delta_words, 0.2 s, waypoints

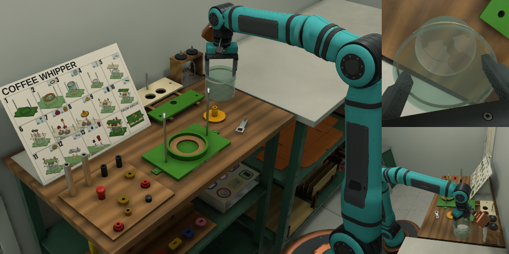R 114 757 1423, 0 100 0, -100 0 -5, 89. Base. Camera 847, 0 58 82, 100 0 0

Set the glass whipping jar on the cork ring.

R left 2 up 9 near 2 tipaway 0 open 10 B500500500
